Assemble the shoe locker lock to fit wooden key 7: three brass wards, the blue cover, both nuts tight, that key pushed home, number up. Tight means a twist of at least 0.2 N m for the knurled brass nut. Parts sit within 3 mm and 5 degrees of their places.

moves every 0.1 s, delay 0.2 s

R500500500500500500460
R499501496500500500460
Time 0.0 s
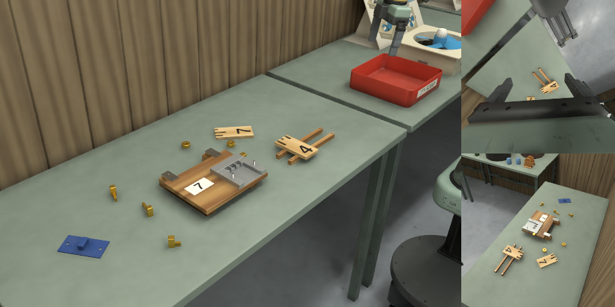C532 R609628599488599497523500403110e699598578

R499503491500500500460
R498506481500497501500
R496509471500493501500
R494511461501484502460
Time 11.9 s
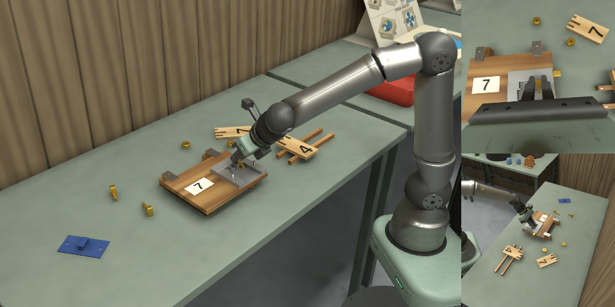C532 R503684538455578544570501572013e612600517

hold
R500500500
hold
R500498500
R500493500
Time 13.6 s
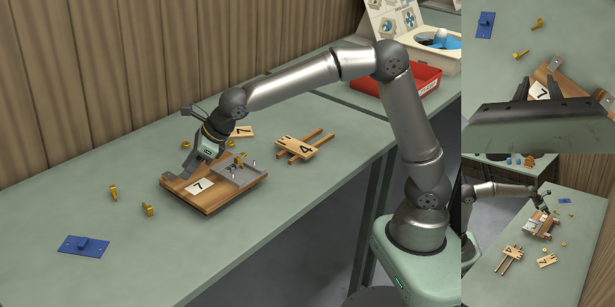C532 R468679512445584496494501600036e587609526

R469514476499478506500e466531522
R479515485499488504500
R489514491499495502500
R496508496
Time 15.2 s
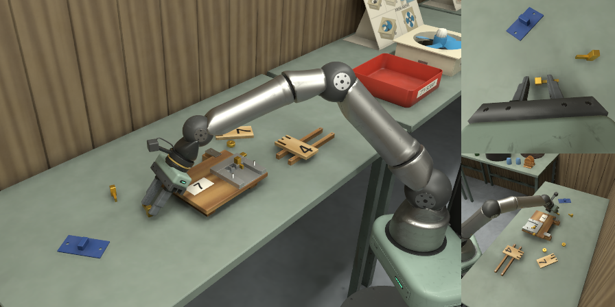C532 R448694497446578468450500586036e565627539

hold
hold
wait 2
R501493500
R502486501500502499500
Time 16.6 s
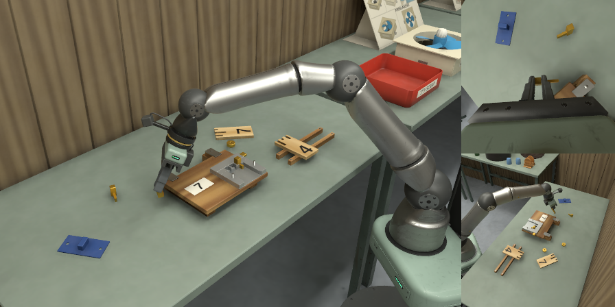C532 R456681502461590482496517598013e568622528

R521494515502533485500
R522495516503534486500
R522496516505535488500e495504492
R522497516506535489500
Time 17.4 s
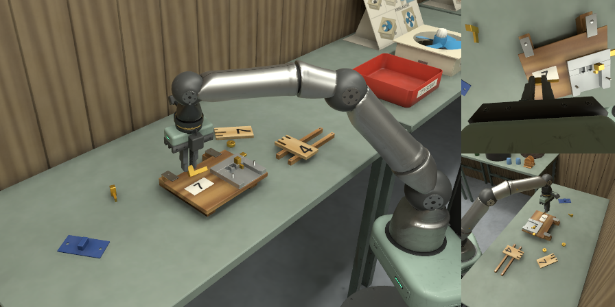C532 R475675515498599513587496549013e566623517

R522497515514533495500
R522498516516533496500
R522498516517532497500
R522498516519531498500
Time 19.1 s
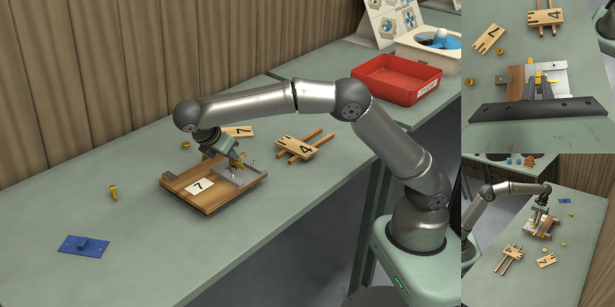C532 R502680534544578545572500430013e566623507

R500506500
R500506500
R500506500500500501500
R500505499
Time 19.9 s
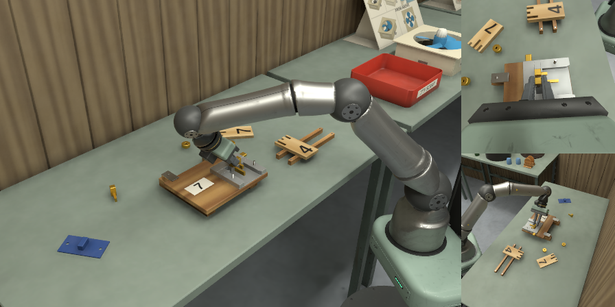C532 R502684534543578545572501430013e566623507

hold
hold
hold
R500498500
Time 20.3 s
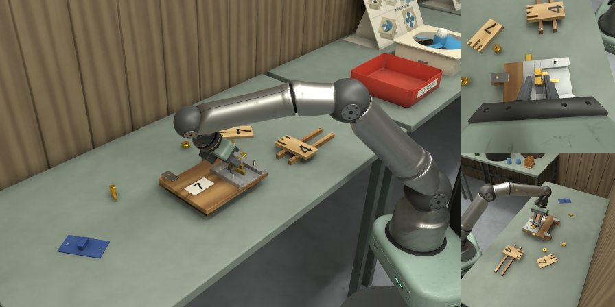C532 R502684534544578545572500430025e566624507

R500493500
R500491500500500500511
R500492500
R500495500
hold
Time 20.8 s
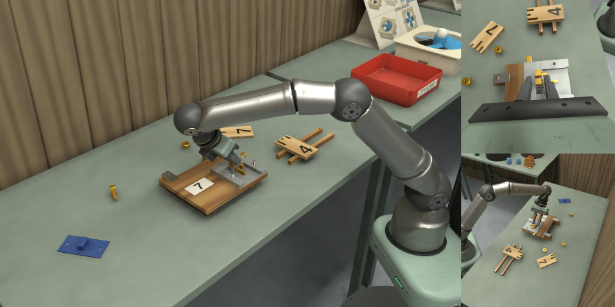C532 R502682534544578545572500430025e566623507

hold
hold
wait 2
R500498500e500498504
R500493500e500492504
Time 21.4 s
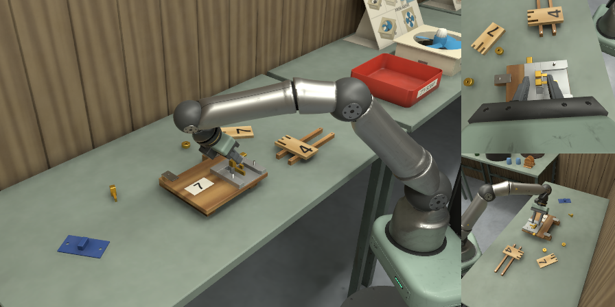C532 R502680534544578545572500430036e566623507

R500485501e500485501
R500479500e500480500
R500474500e500479500
R500475500e500479500
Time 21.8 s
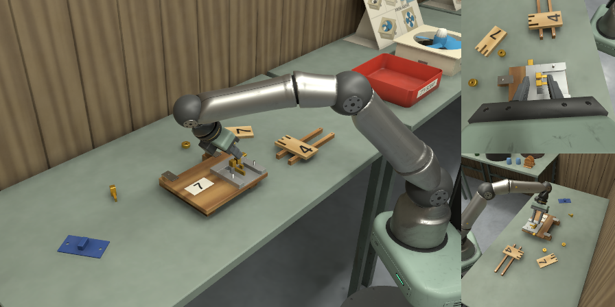C532 R502675534544578545572500430036e566620508

R500478500e500479500
R500480500e500479500
R500480500e500480500
R500482500e500480500
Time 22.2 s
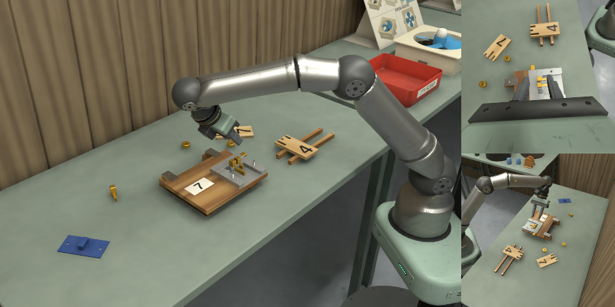C532 R502665534544578545572500430036e566610508

R500482500e500480500
R500484500e499480500
R500490500e499485500
hold
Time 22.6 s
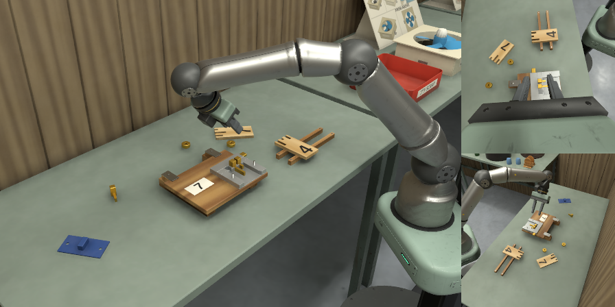C532 R502656534543578545572500430036e566601508

hold
hold
hold
hold
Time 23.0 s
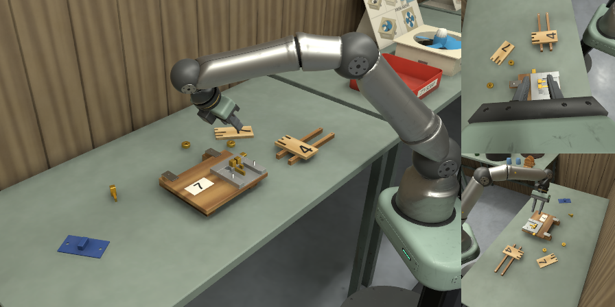C532 R502655534544578545572500430036e566597508

R496494499
R490488498499500501500
R477489496498501505500
R464492494496502510500
R452498491493503516500
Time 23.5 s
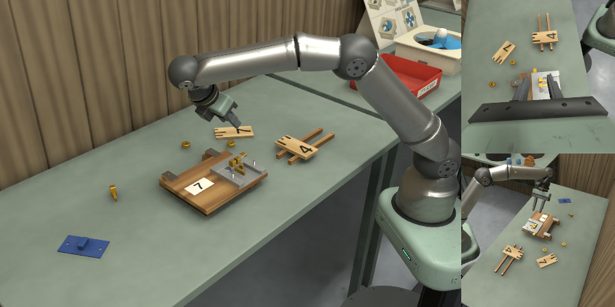C532 R500652534543578545572500430036e565599508

R445502489491504520500
R445505489490505522500
R448507489488505522500
R454506489487506522500
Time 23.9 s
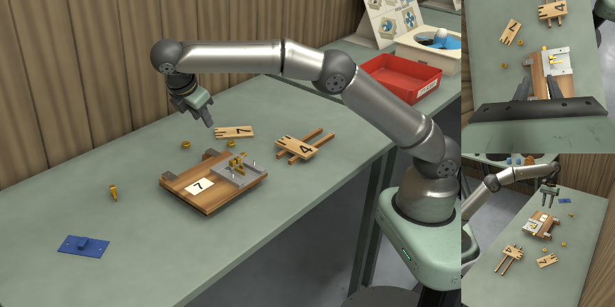C532 R480650530526590535567509426036e554610510

R456508488487506522500
R456510487486506522500
R453516487485506521500
R449524488485506520500
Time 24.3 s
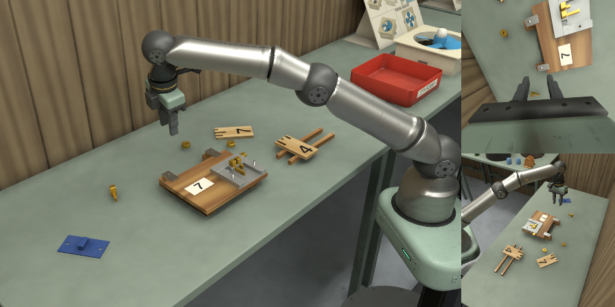C532 R459654525497599516556515419036e549617515

R447531488484505520500
R446539491483505520500
R449544493483505518500
R462545495486504514500
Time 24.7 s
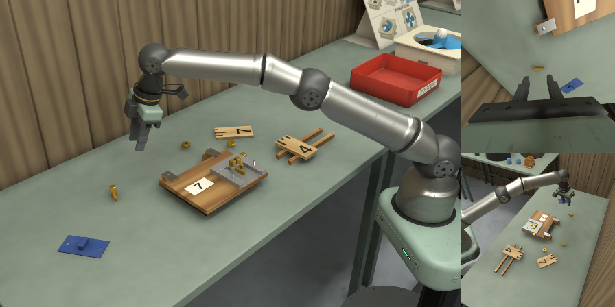C532 R438664520469595495545511411036e545623519

R477540498490503511500
R490528499495502507500
R497520499
R500510499
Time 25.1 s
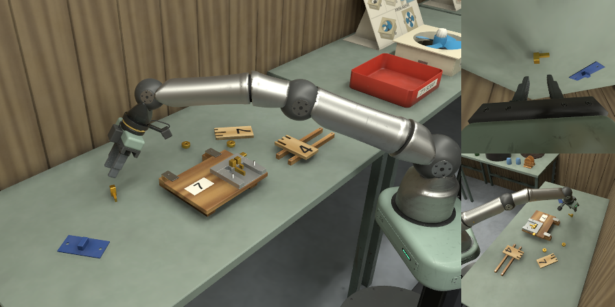C532 R421682518449583480538501408036e542632524

hold
hold
hold
R500508500
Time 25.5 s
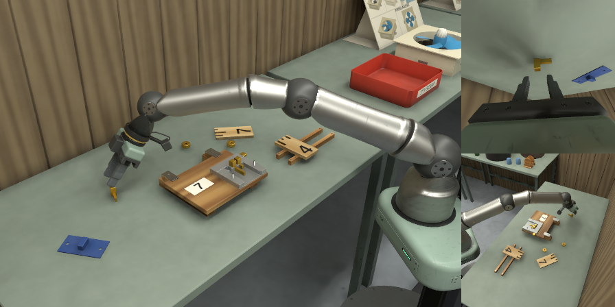C532 R420688518447582479537500407036e542632525

R501514500
R501516500
R500513500
R500508500
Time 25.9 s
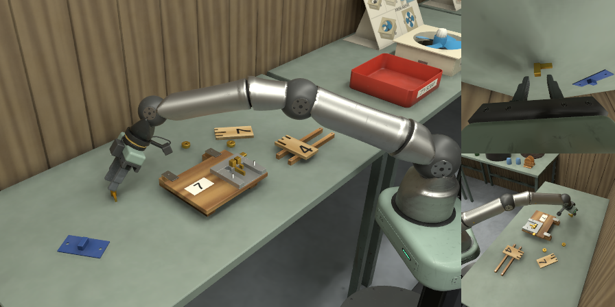C532 R421692518447582479537501407036e542632525

hold
hold
R500500500499500500464
Re500501504
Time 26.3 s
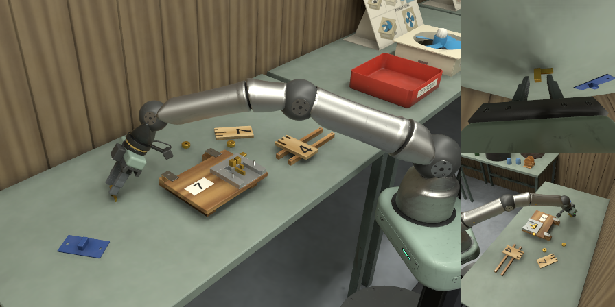C532 R421694518447582479537501407036e541633525

R500500500500500500500
hold
hold
hold
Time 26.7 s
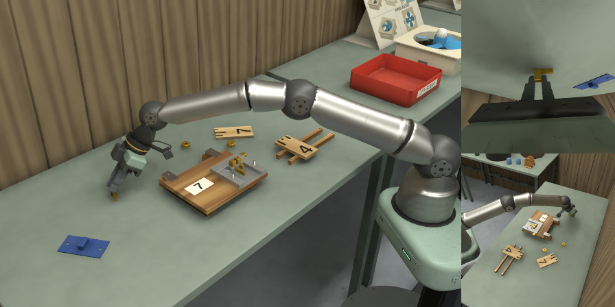C532 R421694518447582479537500407013e541633526

R500494500
R501485500
R507475501500499500500
R515469503500497500500
R528467505500494500500
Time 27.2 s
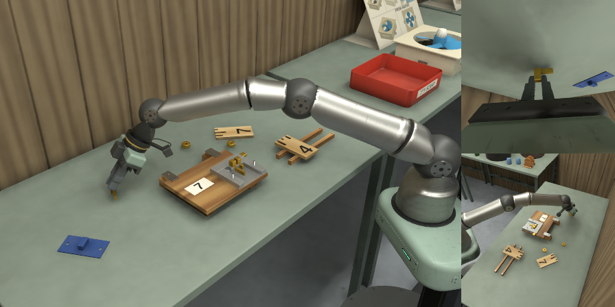C532 R421691518447582479537500407013e542632526

R540472506500492500500
R548478507500492500500
R551484507500492499500e539457520
R552490507500491499500
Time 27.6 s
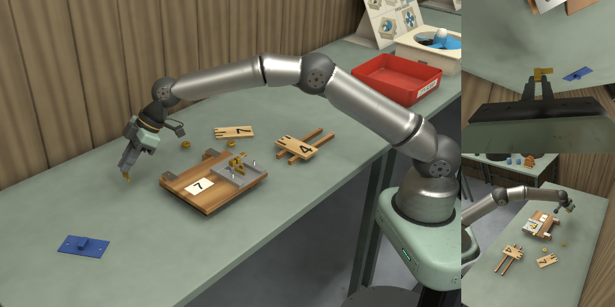C532 R433678520448581475544501410013e552614530

R553493508500491499500
R553495507499491499500
R552495508499491499500
R553496509500491499500
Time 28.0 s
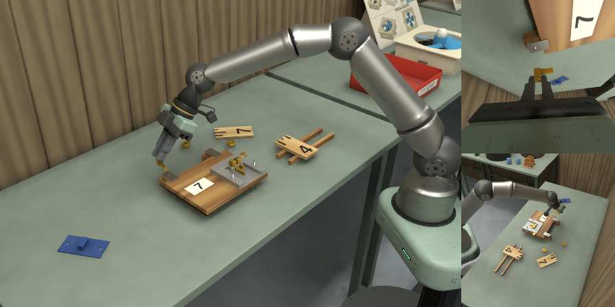C532 R456673523451582469555501417013e570597537

R553498508500492500500
R552501508500492500500
R550505508500492499500
R539513506499495499500e521492505
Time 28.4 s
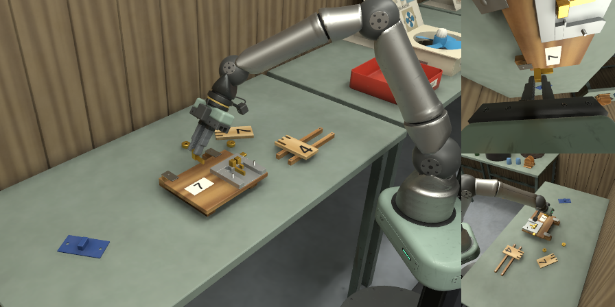C532 R476671526455582463564501424013e587586541

R525519504499497499500
R512519503
R504514501
R500507500
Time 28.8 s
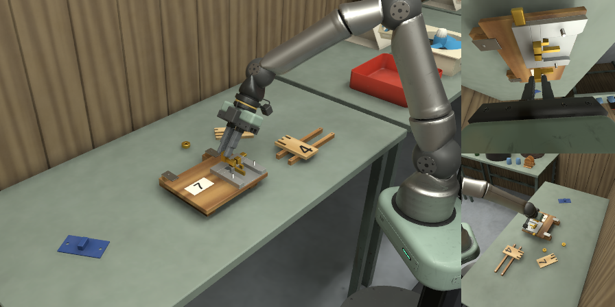C532 R496676529459582459571500430013e597582542

hold
hold
R500500500
hold
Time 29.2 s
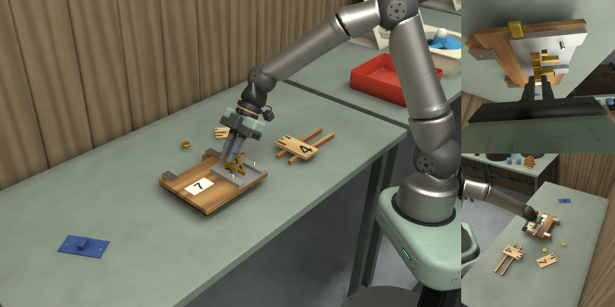C532 R497680529460582459572500430013e596583543

R500501500
R500502500
R500504500
R501506500
R500507500
R500506500
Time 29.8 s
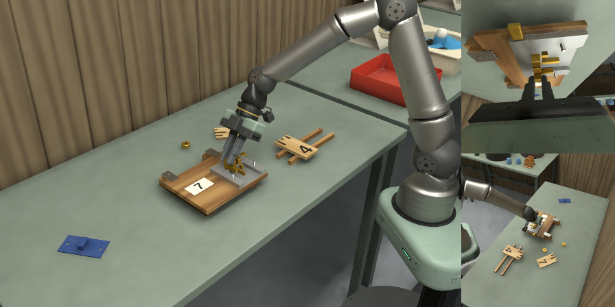C532 R497681529460582459572500430013e595583544

R500504500501500500500
R500503500
hold
hold
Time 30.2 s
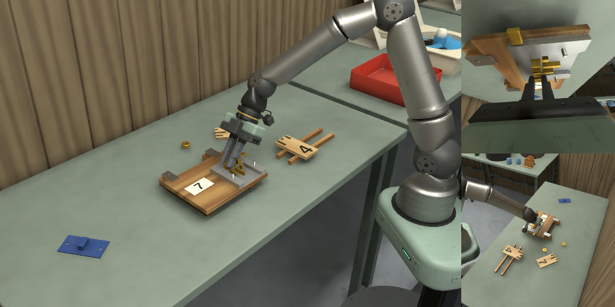C532 R497684529460582459572500430013e594584545

hold
R500500500500500500512
hold
hold
hold
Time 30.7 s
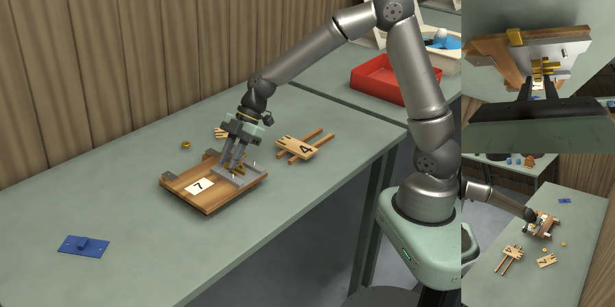C532 R497684529460582459572500430025e594584545

R500497500
R500490500
R496483496501499501500
R488478490502498503500
R476480483507492507500
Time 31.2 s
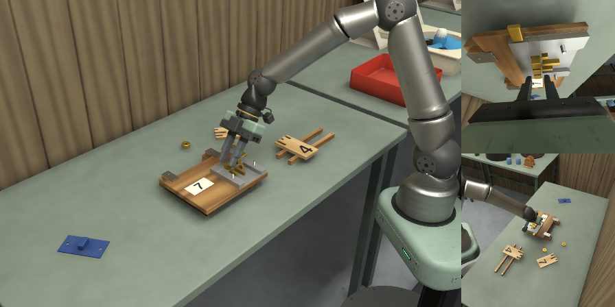C532 R497681529460582459572501430025e595583544

R466486476515484512500
R459493471520480515529
R458497469522478517500
R457501470524476517500
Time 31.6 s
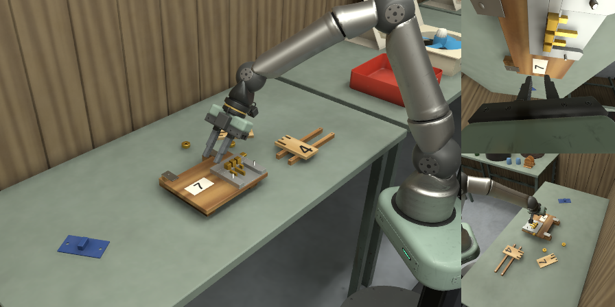C532 R487674522456582464579516441025e593583539

R458503471525476516500
R458503470526477514500e471514478
R458503470527478513500
R457503470528477512500
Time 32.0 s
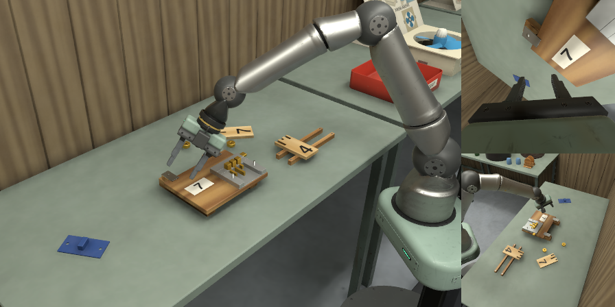C532 R466674507446581477584553490054e581588532

R458503470529477511500
R458504471529478510500
R458503470530478509500
R458504471531479507500
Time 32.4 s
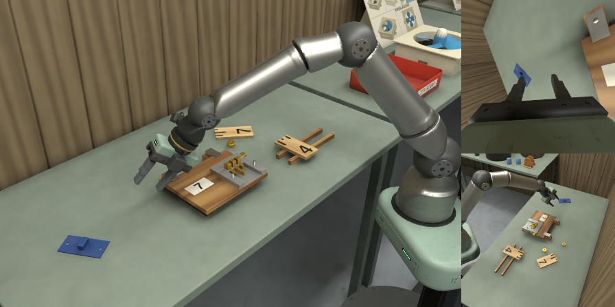C532 R447675494438578491568559543054e568595519

R458505471531480506500
R458508471531480505500
R459511471532480503500
R464516474528484502500
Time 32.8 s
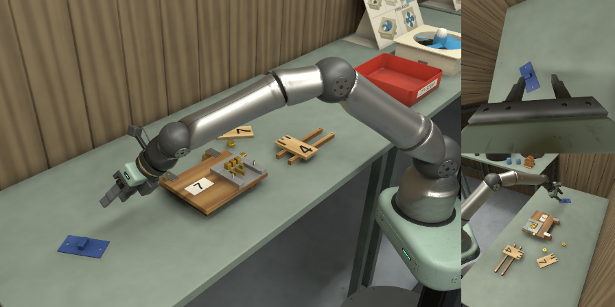C532 R429677481431573505543535584054e555610504

R470522479520489502500
R480522487511494501500
R490519494505498501500
R496512499502499501500
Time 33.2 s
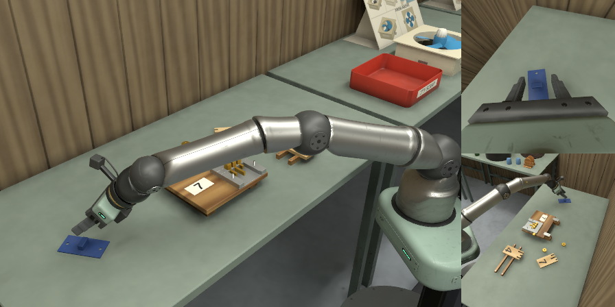C532 R414684470428568515522502597054e543636491

R498506500
hold
hold
R500505500
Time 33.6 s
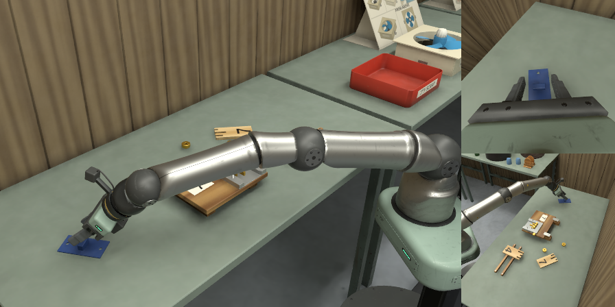C532 R413689469427567516521500598054e541645489

R500509501
R500513500
R500514500
R500513500
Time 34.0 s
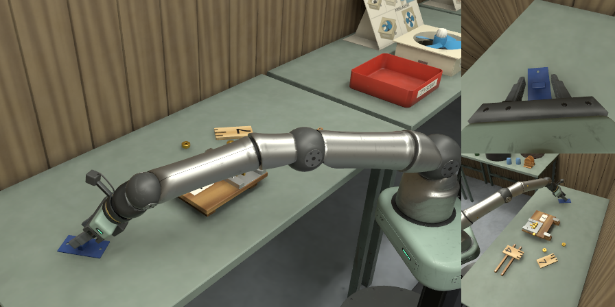C532 R413691469427567516521500598054e541645489

R500510500
R500505500
R500502500
hold
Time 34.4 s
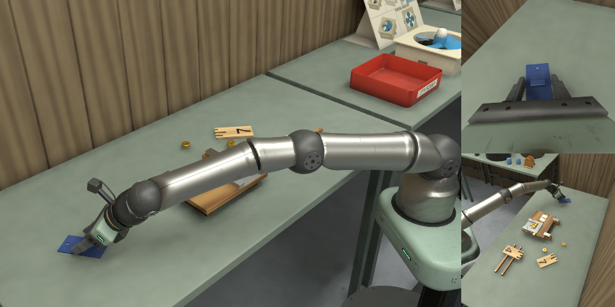C532 R413696469427567516521500598054e541646489

R500500500500500500460
R500500500500500500460
R500500500500500500460
R500500500500500500469
hold
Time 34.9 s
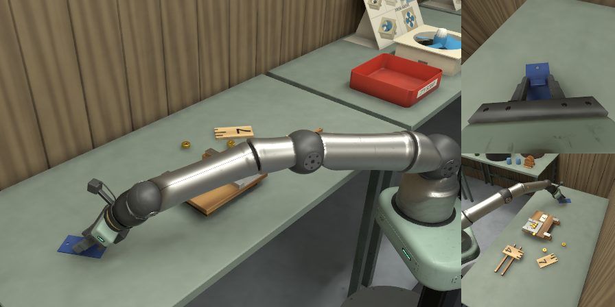C532 R413697469427567516521500598031e541647489

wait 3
R500493500
R501485501
R505475503500498500500
R509468505500496500500
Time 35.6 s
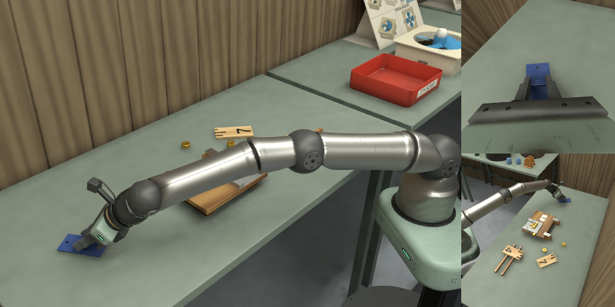C532 R413695469427567516521500598031e541646489

R518465511500493500500e516445522
R527468517500490499500e523436530
R535474521499488499500e529436533
R540481523499486499500e532443536
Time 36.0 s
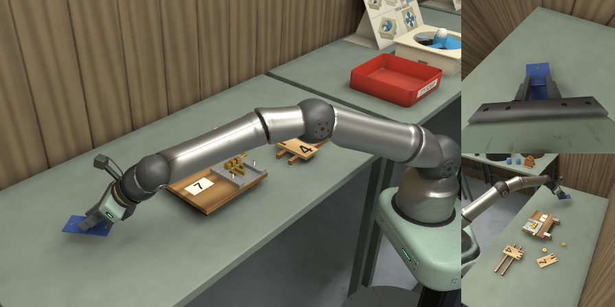C532 R418681473426566510513500599031e545630494

R543488526500486499500e533452539
R545492526500486500500e532461542
R545496526500485500500
R545497527500485499500
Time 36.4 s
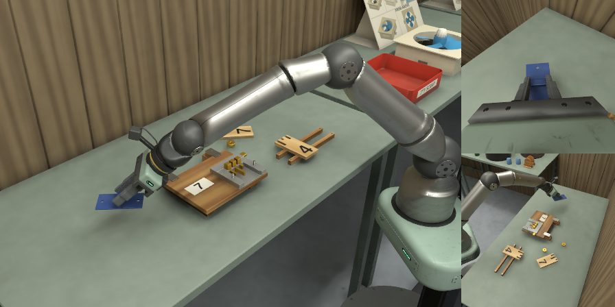C532 R434674482425567496495500600031e559604509

R544497526500486499500
R543497525500486499500e530489555
R542497525500486500500e530494556
R541497525499487500500e530500557
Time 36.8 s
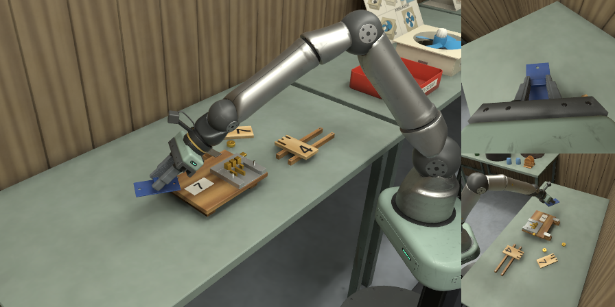C532 R457672495429567479471499596031e573592530

R542497526499486499500e532506559
R543497527499485499500e535513563
R544497527499485500500e537521565
R545497528499486500500e539527563
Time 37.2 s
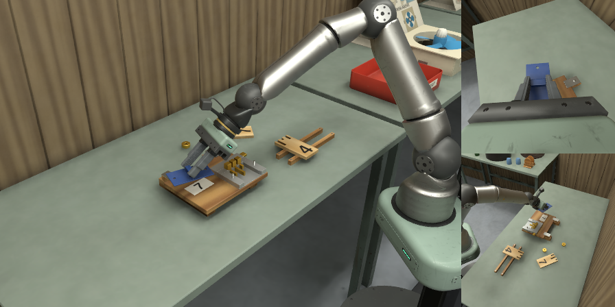C532 R476671506435567465452499588031e588591553

R545499528499486500500e541531558
R545503528499487500500
R539509525499489500500
R529515519499493500500
